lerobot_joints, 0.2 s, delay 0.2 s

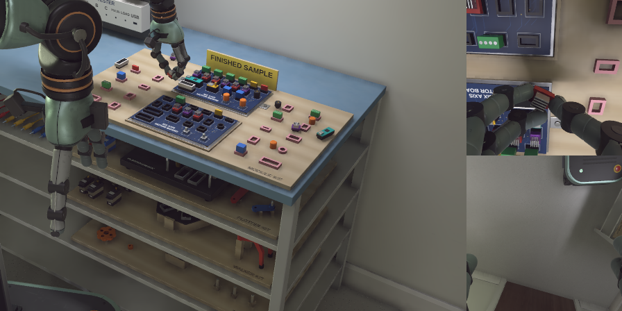R joints -24 88 132 72 -74 -46, 327 -369 1069, 0 0 -100, 0 100 0, 126, tips 0 -75 146, 12 74 147, -12 74 147. L joints -31 40 109 28 -69 -9, 291 422 860, 11 10 -99, -91 41 -6, 6, tips 0 13 145, 12 -18 147, -12 -4 142. Torso joints 877. Base. Camera 586 -1018 1584, -7 83 -55, 99 13 6
{"right_j1.pos": -24.4, "right_j2.pos": 87.6, "right_j3.pos": 132.0, "right_j4.pos": 71.5, "right_j5.pos": -73.7, "right_j6.pos": -45.8, "right_grip.pos": 100, "right_thumb_x.pos": 0.0, "right_thumb_y.pos": -74.9, "right_thumb_z.pos": 145.6, "right_index_x.pos": 11.5, "right_index_y.pos": 73.6, "right_index_z.pos": 146.7, "right_middle_x.pos": -11.5, "right_middle_y.pos": 73.6, "right_middle_z.pos": 146.7, "left_j1.pos": -30.7, "left_j2.pos": 40.4, "left_j3.pos": 108.7, "left_j4.pos": 27.6, "left_j5.pos": -69.4, "left_j6.pos": -8.9, "left_grip.pos": 5, "left_thumb_x.pos": 0.0, "left_thumb_y.pos": 12.6, "left_thumb_z.pos": 144.6, "left_index_x.pos": 11.5, "left_index_y.pos": -17.7, "left_index_z.pos": 146.9, "left_middle_x.pos": -11.5, "left_middle_y.pos": -4.0, "left_middle_z.pos": 142.0, "t1.pos": 877.2, "forward.pos": 0.0, "left.pos": 0.0, "turn_left.pos": 0.0}

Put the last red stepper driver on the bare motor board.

{"right_j1.pos": -23.5, "right_j2.pos": 85.7, "right_j3.pos": 132.0, "right_j4.pos": 70.9, "right_j5.pos": -75.5, "right_j6.pos": -46.4, "right_grip.pos": 100, "right_thumb_x.pos": 0.0, "right_thumb_y.pos": -74.9, "right_thumb_z.pos": 145.6, "right_index_x.pos": 11.5, "right_index_y.pos": 73.6, "right_index_z.pos": 146.8, "right_middle_x.pos": -11.5, "right_middle_y.pos": 73.6, "right_middle_z.pos": 146.8, "left_j1.pos": -23.7, "left_j2.pos": 26.7, "left_j3.pos": 109.1, "left_j4.pos": 15.4, "left_j5.pos": -84.7, "left_j6.pos": 29.6, "left_grip.pos": 0, "left_thumb_x.pos": 0.0, "left_thumb_y.pos": 4.8, "left_thumb_z.pos": 141.8, "left_index_x.pos": 11.5, "left_index_y.pos": -4.7, "left_index_z.pos": 141.9, "left_middle_x.pos": -11.5, "left_middle_y.pos": -7.0, "left_middle_z.pos": 143.2, "t1.pos": 877.2, "forward.pos": -0.1, "left.pos": 0.0, "turn_left.pos": 0.0}
